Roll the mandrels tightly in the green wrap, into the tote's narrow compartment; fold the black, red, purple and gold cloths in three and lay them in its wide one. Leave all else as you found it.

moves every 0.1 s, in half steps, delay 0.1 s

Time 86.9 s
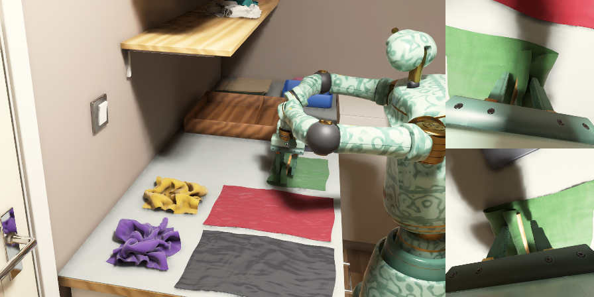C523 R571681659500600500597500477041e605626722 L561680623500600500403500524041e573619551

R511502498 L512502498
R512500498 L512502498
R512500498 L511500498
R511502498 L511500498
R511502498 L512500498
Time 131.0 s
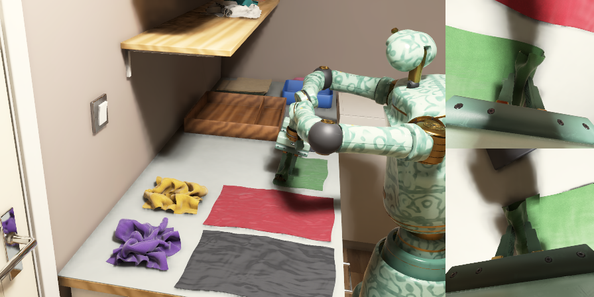C523 R570680659482598504596518476021e606622723 L561679623483598504404482523020e574617548

R511496498502502511500 L512498498503500509500
R513496496502500512500 L514498498502502511500
R513498496502500512500 L514498498502502511500
R511498496502502511500 L514498498502500511500
R511500496502502511500 L515502496502500511500
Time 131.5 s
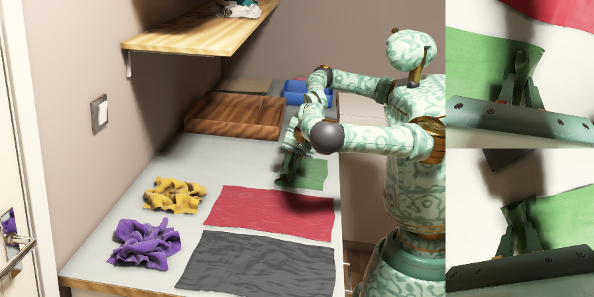C523 R573679658473596506593528477021e607621724 L563678622473596506407473523020e574616546

R511500496502500511500 L515502496503500509500
R511502496502500511500 L514502498503500509500
R511504498500502510500 L512504498503502509500
R511504498500502510500 L512506498503502509500
R509504497501500508500 L511506498501500506500
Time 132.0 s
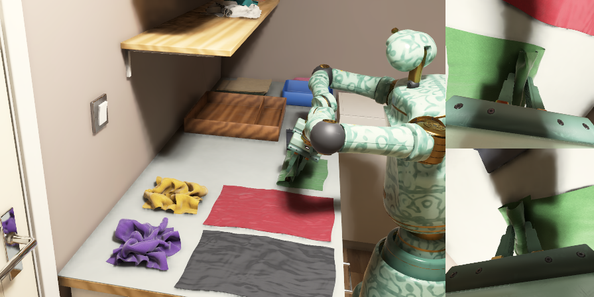C523 R576680657464593508590536478021e607620723 L566679621465593509409463522020e574616545

R507506497501500508500 L508506499501500506500
R504506499501502506500 L506506499501502506500
R504504499501502504500 L506506499501502504500
R502502498501502504500 L506504499
L504502501500500502500
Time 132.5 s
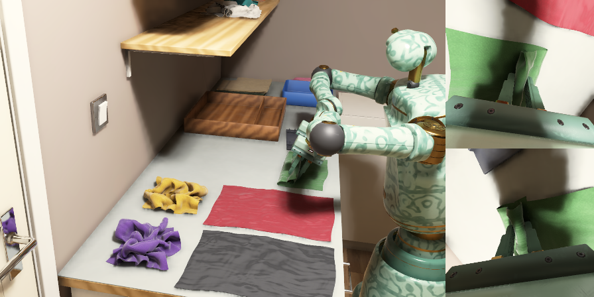C523 R578682657460591510588542478021e606621722 L568681621460591510412458521020e574617546

R500500500
L502500500
hold
hold
R500500498 L502502500
R500502498
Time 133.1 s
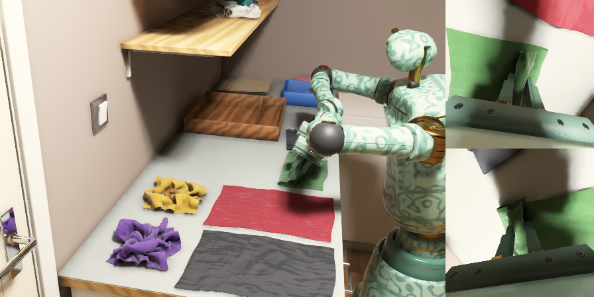C523 R578682657459591510588542478021e606621722 L568681621459591510412458521020e574617546

R500502500 L502504500
R498502500
R498504500 L502504500
R500498500500500500500 L500500500500500500500
R500498500
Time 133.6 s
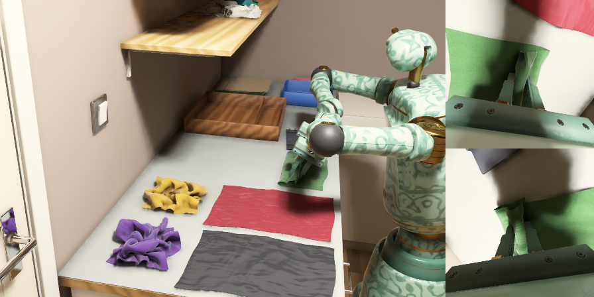C523 R578683657459591510588542478021e606622722 L568682621459591510412458521020e574618546

L502498500
L502498500
hold
hold
R498498500498502502500 L502498500500502500500
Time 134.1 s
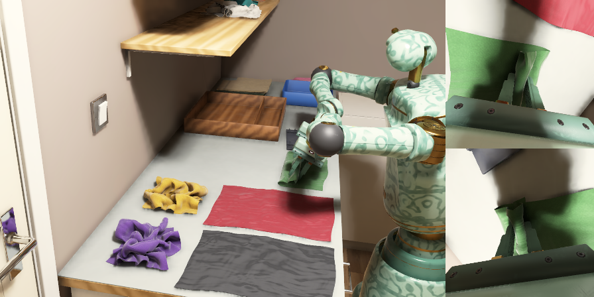C523 R578683657459591510588542479021e606621722 L568682621459591510412457520020e574618546

R498498500498502502510 L502498502500504500510
R498498502498502502503 L501498504500502498503
R498498502498500502507 L499498504
R500498502 L498496502498502500507
R500498502500500500515 L498496502498502500515
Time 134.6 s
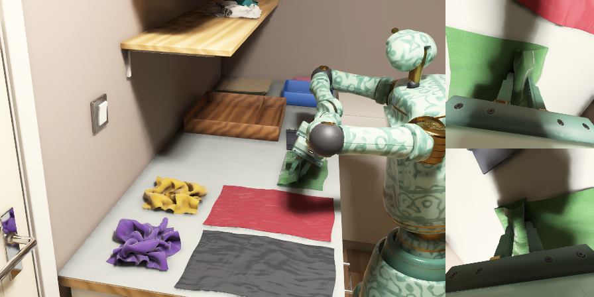C523 R577683657459590510588543478024e606622723 L568682621459591510412458521024e574618546

R498496502 L496494501
R496494501500500498508 L496494501500500498509
R494494501499500496500 L494494499
R492494501499500496509 L494494501499500496508
R492494501499500496500 L492496501499500494500
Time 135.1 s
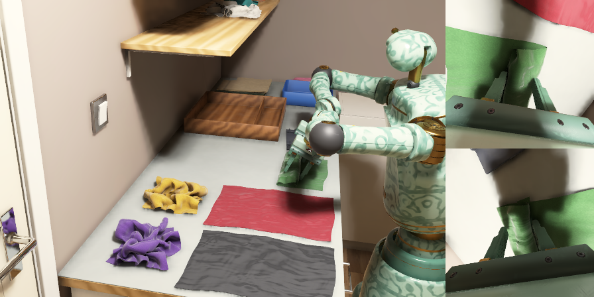C523 R576682658460591509588541478047e607621723 L567680622461591510411459523048e574617546

R494496501499500494505 L491496503499500494505
R494498501497500491500 L494498501499500492500
R494500501498500489505 L494498501498500489505
R494502501496500485500 L494502501496500487500
R494502501497500483505 L494502501496500485505
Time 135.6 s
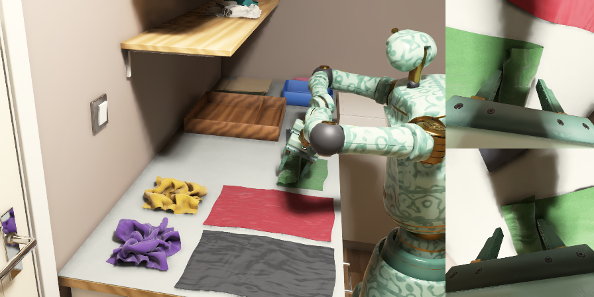C523 R574681658466594507591535477066e607622724 L564680622468594508409467523066e574617546

R496502501497500483500 L494502501497500483500
R496502501495500483505 L494502501497500483505
R496502501495500483500 L496502501495500483500
R498504502497500483500 L498502500495500483500
R500504500497500483500 L498504500497500483500
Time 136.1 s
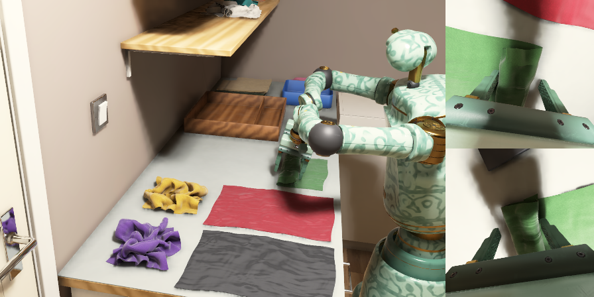C523 R572682658481598504595519476076e607623724 L563681623483598505405482524076e574618548

R500504498495500483500 L500504500497500483500
R500504500495500483500 L500504500497500483500
R502504500497500483500 L500504500496500485503
R502504500496500485500 L500504500496500485500
R500504500496500487500 L502504500496500487500
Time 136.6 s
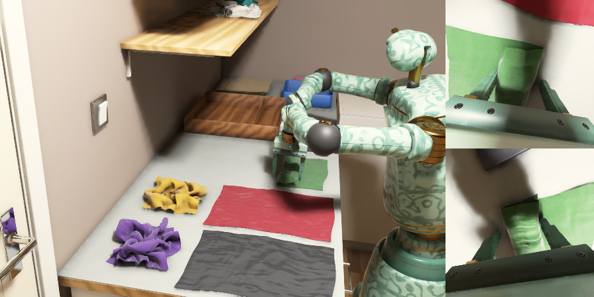C523 R572683658497600500597502476076e606624722 L562682623498600501403498525079e573619550

R500504500498500489500 L502504500498498489500
R502504500499500492500 L500504498497498491500
L500502498499500496500
hold
hold
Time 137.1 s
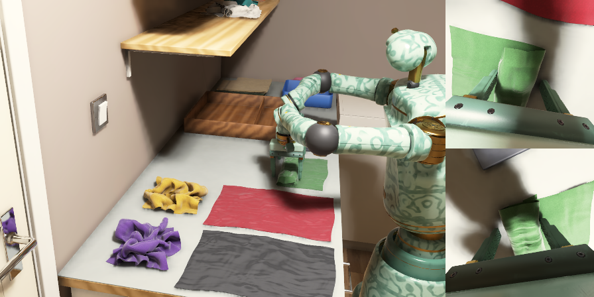C523 R572684658506600498597493476076e605625721 L562683623507600499403508524079e573620552

hold
R502498498500500500497 L502498498500500500494
R506498499500500500491 L504498499500500500489
R508498499 L506498499
R506498499500498500495 L506500499500498502494
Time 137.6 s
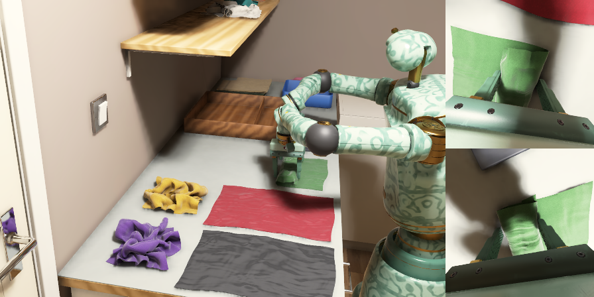C523 R572684658506600498597493476067e605625721 L563683623507600499403508524068e573620552

R506500499500498498500 L506500499
R506500499 L506500499500500500497
hold
R500498500500500500495 L502498500498500500497
L500498500
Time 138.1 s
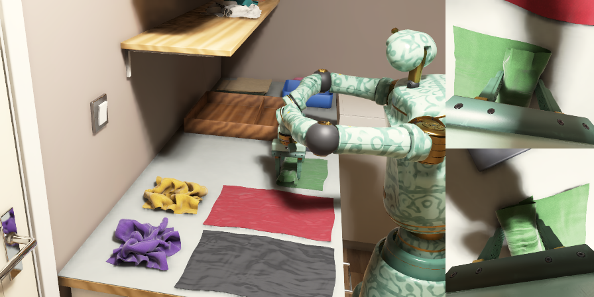C523 R574684658507600498597493476058e605625721 L564683622507600498403507524058e573620552

R500498500500500500496 L498500500500500500496
R498500500
R500500500500500500497 L500498500
L498498500500500500497
R498498500500500500497 L498500502500500500495
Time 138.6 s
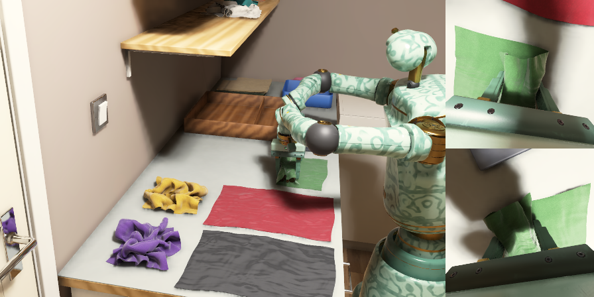C523 R573684658507600498597493477051e605625721 L563683622507600498403507524051e573620552

hold
R498500500502500500497 L500498500500500500497
L498498500
L498500500500500500497
R498498502 L498500500
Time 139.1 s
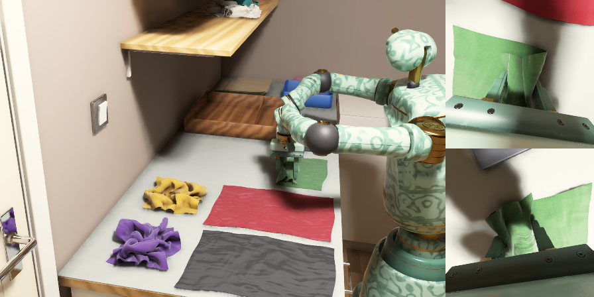C523 R572684658507600499597493477045e605625721 L563683623507600498403507524045e573620552

R498498502498500500497 L498500500
R498500500 L498500502
R498500500500500500497 L498500502500500500497
hold
R500498500500500502497 L500498500500500502497
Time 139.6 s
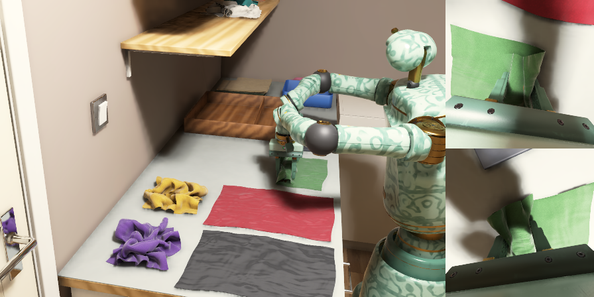C523 R572684658507600498597493477039e605625721 L562683623507600498403508524040e573620553

R498500500
R498500502500500500500 L498500500
L498500500500500500497
R498498500500500500497 L498500500
hold
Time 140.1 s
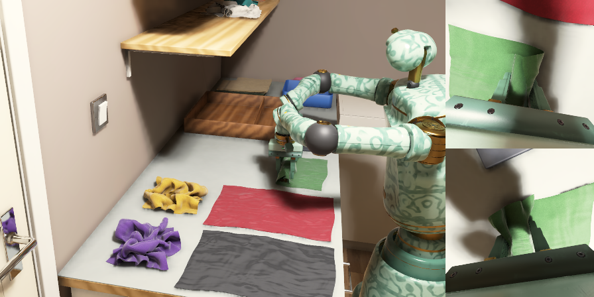C523 R571685658507600498597493477034e605625721 L561684623507600498403507524034e573620553

L498498500
R500500500
hold
hold
hold
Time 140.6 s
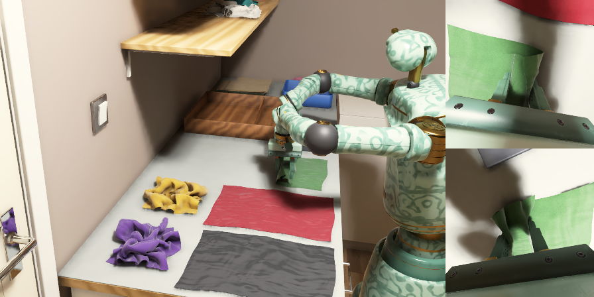C523 R571685658507600498597493477033e605625720 L561683623507600498403507524034e573620553

hold
hold
hold
hold
R500498500500500500505
hold
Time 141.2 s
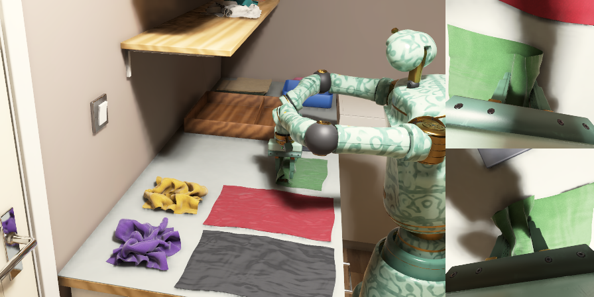C523 R571685658507600498597493477033e605625720 L561683623507600498403507524034e573620553

hold
hold
R502498500500500500505
hold
R500498500500500500505
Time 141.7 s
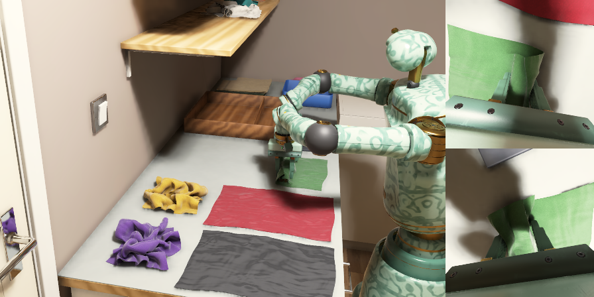C523 R570685659507600498597493477043e605625720 L561683623507600498403507524034e573620553

R500496500
R500492500
R500486500
R500478500500500500505
R502468500
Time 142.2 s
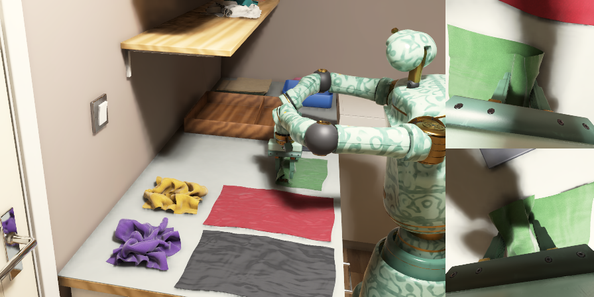C523 R570683659507600498597493477048e605624720 L561683623507600498403507524034e573620553

R502462500
R500466500
R500472502500500502507
R501480508495500503500
R501486518491500505504
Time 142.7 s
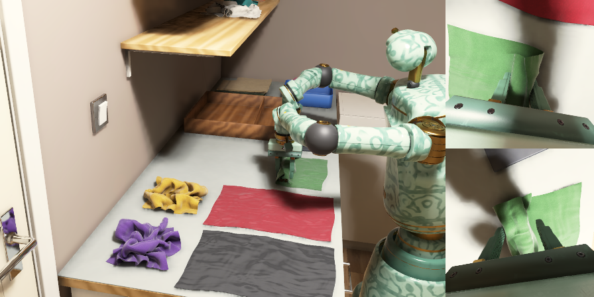C523 R570675659506600498597493477060e605619721 L561683623507600498403507524034e573620553

R501490529487500508500
R502492535482502511504
R503494541478502513500
R503494541476500512504
R504496537476500510500
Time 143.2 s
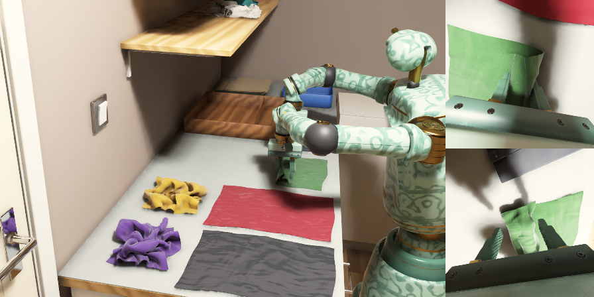C523 R570672666498599484597498476068e614623733 L561683623507600498403507524034e573620553

R503498529476500508500
R504502523477500506500
R505508519477500504503
R505512517477500504500
R503516517477500506500
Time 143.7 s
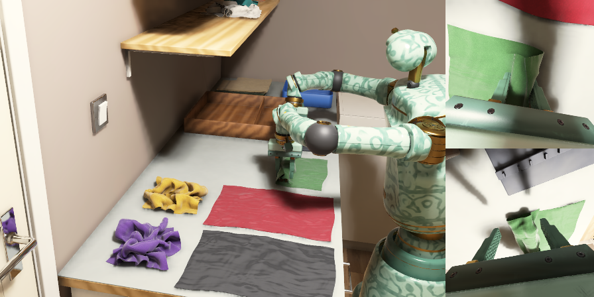C523 R571673674491592463597500476075e627631745 L561683623507600498403507524034e573620553

R503520517477500506500
R504520515477500506503
R504520511479500505500
R503518509481500503500
R501514506485500504500
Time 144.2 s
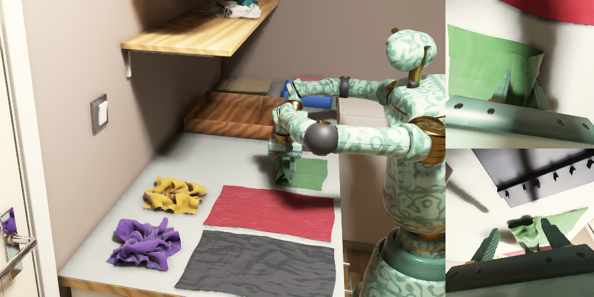C523 R572678678486582444597500476078e638639750 L561683623507600498403507524034e573620553

R501510504489500502500
R502504500
hold
hold
R501490496506500499503
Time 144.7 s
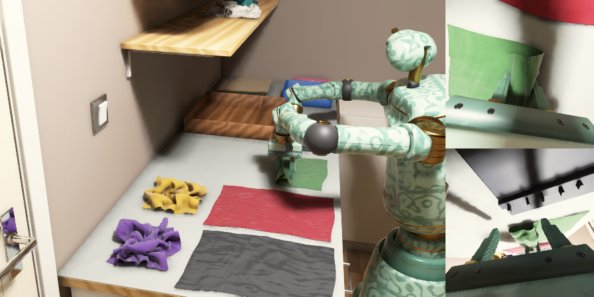C523 R572680679485577438597500476078e641642751 L561683623507600498403507524034e573620553

R497482491515500496500
R494476485521500495500
R495472483525500494500
R495472479527500494500
R494474477530500493500
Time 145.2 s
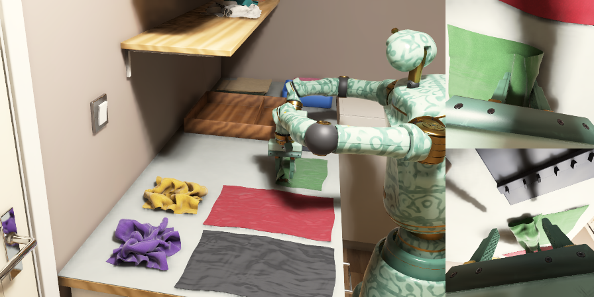C523 R571676677487584447597500476081e634637749 L561683623507600498403507524034e573620553

R494478477530500493500
R494484477527500494500
R494494473527500494500
R495498469525500494500
R494502465525500494500
